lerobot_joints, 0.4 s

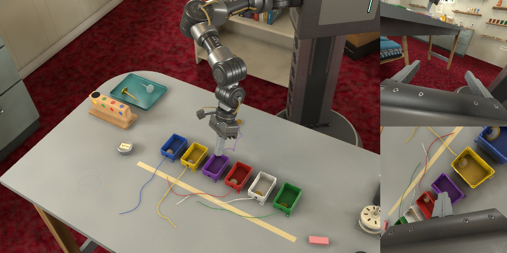R joints 111 59 -123 93 -63 -15 10, 589 -547 925, 38 -25 -89, -88 -39 -27, 0. L joints 52 38 -98 69 -9 60 -143, 474 137 744, -14 -98 -13, -99 14 -3, 110. Torso joints 698. Camera 1514 -609 2062, -68 -2 -73, 7 99 -8
{"right_j1.pos": 110.7, "right_j2.pos": 59.3, "right_j3.pos": -123.5, "right_j4.pos": 92.5, "right_j5.pos": -62.6, "right_j6.pos": -15.0, "right_j7.pos": 10.2, "right_grip.pos": 0, "left_j1.pos": 51.7, "left_j2.pos": 38.2, "left_j3.pos": -98.2, "left_j4.pos": 69.1, "left_j5.pos": -8.5, "left_j6.pos": 59.8, "left_j7.pos": -143.0, "left_grip.pos": 100, "t1.pos": 698.0}

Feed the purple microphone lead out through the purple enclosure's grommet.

{"right_j1.pos": 106.0, "right_j2.pos": 53.3, "right_j3.pos": -123.0, "right_j4.pos": 71.4, "right_j5.pos": -54.8, "right_j6.pos": -9.2, "right_j7.pos": -1.9, "right_grip.pos": 0, "left_j1.pos": 51.6, "left_j2.pos": 38.2, "left_j3.pos": -98.2, "left_j4.pos": 68.9, "left_j5.pos": -8.5, "left_j6.pos": 60.0, "left_j7.pos": -143.0, "left_grip.pos": 100, "t1.pos": 698.5}
